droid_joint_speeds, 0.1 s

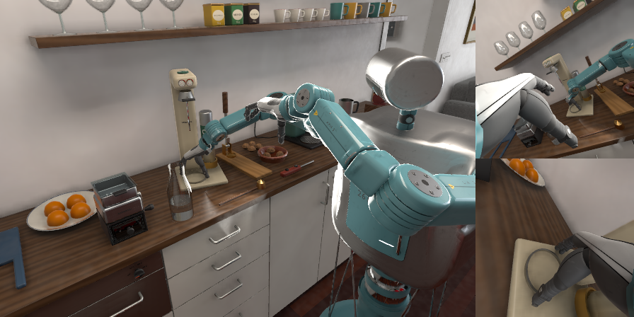R joints 65 98 -68 95 60 -54 63, 429 -654 40, 1 0 -100, 64 -77 1, 96, tips 15 -12 123, 21 106 124, 4 106 125. L joints 111 -5 -66 92 80 -50 38, 346 -258 340, -12 -50 -86, -31 84 -45, 96, tips 15 12 123, 21 -106 124, 4 -106 125. Torso joints 242. Camera 824 406 630, -45 -78 -43, -86 51 -4

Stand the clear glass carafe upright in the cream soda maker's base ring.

[-0.04, -0.04, -0.04, -0.04, -0.05, 0.07, 0.05, 0.00, 0.000, 0.000, 0.000, 0.000, 0.000, 0.000, 0.000, 0.000, 0.000, 0.00, 0.00, 0.00, -0.01, 0.00, 0.00, -0.01, 0.00, 0.000, 0.000, 0.000, 0.000, 0.000, 0.000, 0.000, 0.000, 0.000, 0.000]
